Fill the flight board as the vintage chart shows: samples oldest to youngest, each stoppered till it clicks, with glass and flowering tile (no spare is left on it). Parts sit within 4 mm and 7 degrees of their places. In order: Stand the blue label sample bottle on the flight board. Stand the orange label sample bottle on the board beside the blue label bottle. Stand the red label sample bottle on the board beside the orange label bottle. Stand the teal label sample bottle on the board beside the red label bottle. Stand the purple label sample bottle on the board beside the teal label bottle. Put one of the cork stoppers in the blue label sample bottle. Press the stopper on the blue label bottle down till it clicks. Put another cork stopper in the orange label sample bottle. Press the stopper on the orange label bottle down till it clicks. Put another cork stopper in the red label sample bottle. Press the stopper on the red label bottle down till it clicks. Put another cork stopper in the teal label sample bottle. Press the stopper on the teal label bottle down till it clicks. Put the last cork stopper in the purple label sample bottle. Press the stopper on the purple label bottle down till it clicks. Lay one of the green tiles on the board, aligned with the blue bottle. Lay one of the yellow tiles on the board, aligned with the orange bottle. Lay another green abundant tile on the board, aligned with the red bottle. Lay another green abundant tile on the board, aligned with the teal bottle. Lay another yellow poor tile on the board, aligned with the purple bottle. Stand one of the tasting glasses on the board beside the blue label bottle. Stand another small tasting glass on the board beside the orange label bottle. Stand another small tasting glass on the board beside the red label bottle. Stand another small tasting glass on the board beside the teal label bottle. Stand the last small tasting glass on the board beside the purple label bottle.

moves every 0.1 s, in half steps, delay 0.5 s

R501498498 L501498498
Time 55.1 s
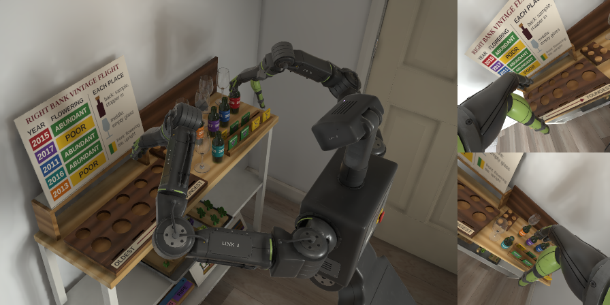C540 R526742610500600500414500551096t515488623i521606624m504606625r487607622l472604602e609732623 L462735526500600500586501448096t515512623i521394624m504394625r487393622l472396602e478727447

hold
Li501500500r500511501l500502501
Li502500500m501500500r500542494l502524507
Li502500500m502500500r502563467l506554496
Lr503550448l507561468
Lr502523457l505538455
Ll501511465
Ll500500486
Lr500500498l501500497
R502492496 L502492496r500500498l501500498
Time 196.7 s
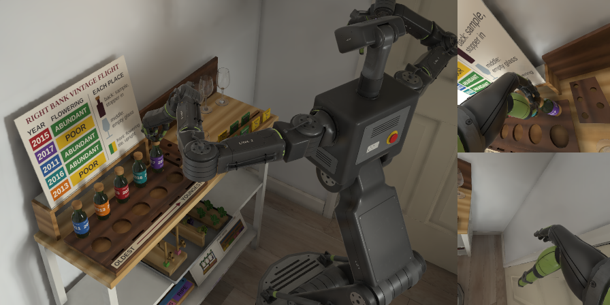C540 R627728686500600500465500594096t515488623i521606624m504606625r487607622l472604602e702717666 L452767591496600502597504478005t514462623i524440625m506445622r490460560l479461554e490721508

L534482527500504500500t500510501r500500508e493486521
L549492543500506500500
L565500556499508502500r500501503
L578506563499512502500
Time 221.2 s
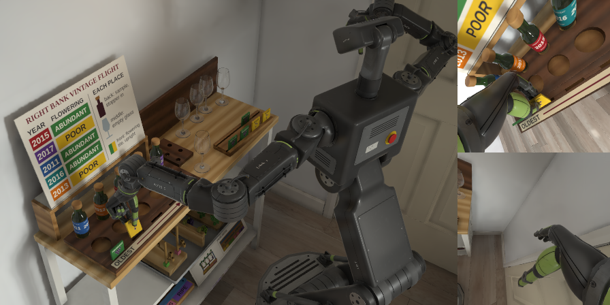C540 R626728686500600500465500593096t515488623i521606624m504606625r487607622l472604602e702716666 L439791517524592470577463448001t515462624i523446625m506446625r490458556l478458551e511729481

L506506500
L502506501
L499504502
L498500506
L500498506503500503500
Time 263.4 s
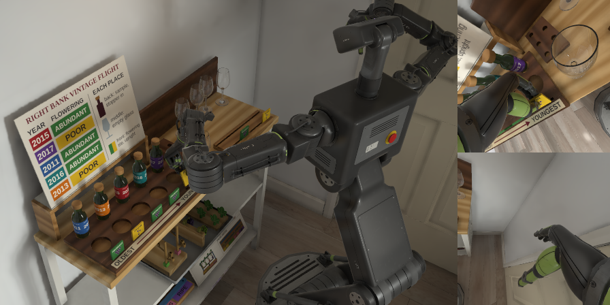C540 R626728686500600500465500593096t515488623i521606624m504606625r487607622l472604602e702716666 L477790574524592470578463449001t514461624i524445625m506445625r490457556l478458551e495724500

L500504500
L497502503
L498500504501500503500
L500498504502500505500
L506498500506500511500
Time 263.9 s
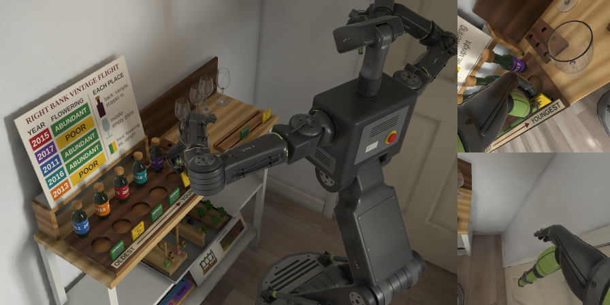C540 R626728686500600500465500593096t515488623i521606624m504606625r487607622l472604602e702716666 L477792574520594473578468446001t514461624i524445625m506445625r490457556l478458551e496724498

L510498496512500518500
L516498494516500524500e527514466
L516498492516500524500e529516467
L516498492516500524500e527512466
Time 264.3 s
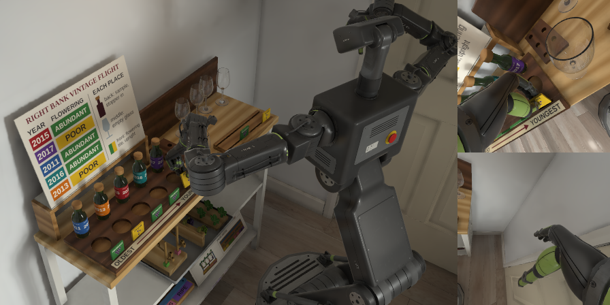C540 R626728687500600500465500593096t515488623i521606624m504606625r487607622l472604602e702716666 L477792574519595474578470446001t514461624i524445625m506445625r490457556l478458551e496724498

L514500493517500522500e528510470
L514504493516500520500
L510504491515500515500
L508506490516500509500e527500472
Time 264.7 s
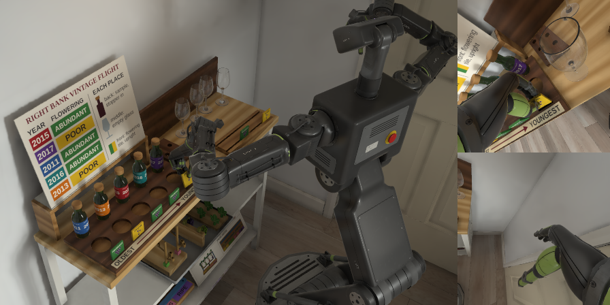C540 R626728686500600500465500593096t515488623i521606624m504606625r487607622l472604602e702717666 L478792574505598482581486444001t514461624i524446625m506445625r490457556l478458551e500727491

L505508489516500504500e527498477
L500508489513500499500
L497506492513500495500
L496504494
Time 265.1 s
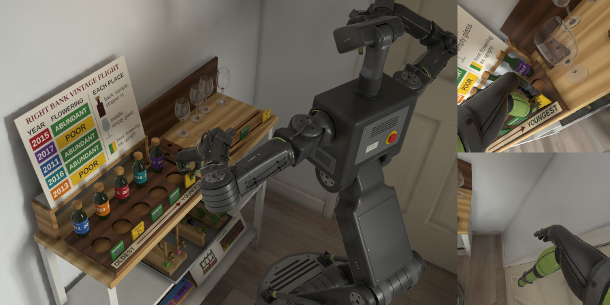C540 R626728686500600500465500593096t515488623i521606624m504606625r487607622l472604602e702716666 L481793573489599494582506443001t514461624i524445625m506445625r490457556l478458551e506729485

L499500497503500497500
hold
hold
Lt501489496i498506497m500505498
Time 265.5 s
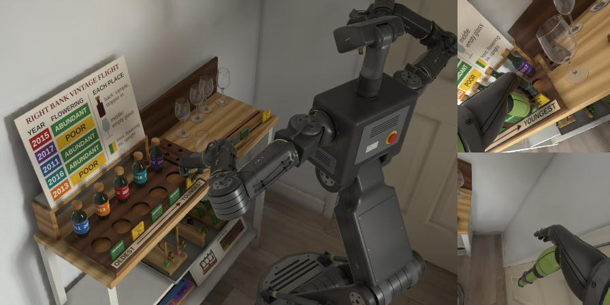C540 R626728686500600500465500594096t515488623i521606624m504606625r487607622l472604602e702716666 L481794571487599505582514444001t514461624i524445625m506445625r490457556l478458551e512729480

L500498500t500496499i499502499m500502499
Lt500501500i500499500m500499500
Lt500503500i501497500m500497500
L500498500t500505500i501495500m500495500
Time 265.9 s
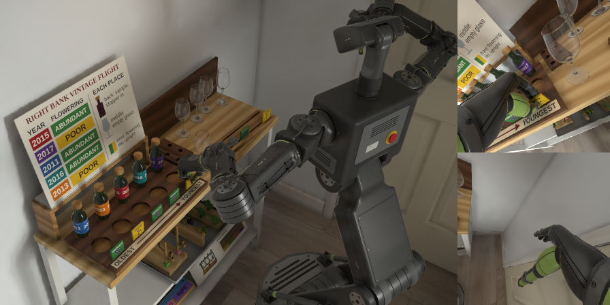C540 R626728686500600500465500594096t515488623i521606624m504606625r487607622l472604602e702716666 L481795571489599508582513445001t514461624i524445625m506445625r490457556l478458551e513729479

L500494500t501506500i500494500m500494500r500501502l501502502
L500480500r500502506l500501502
L501462503t501502500r500501504l501502505
L504444510500502500500r500501503
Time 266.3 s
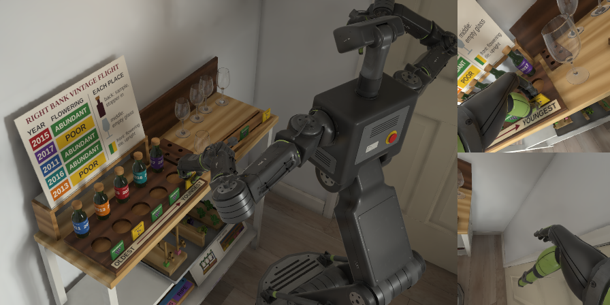C540 R626728686500600500465500594096t515488623i521606624m504606625r487607622l472604602e702716666 L481795571489599508582513445004t514463625i524444625m506444625r490457556l478458551e513729479

L508430523498506499500t500505500i500494500m500494500r500500502
L510418537496514498500t500517500i500483500m500483500l500500502
L512414549495522496500t500525500i500475500m500475500r500500502e465500531
L513414556495528496500m500481500r500500502l500500502
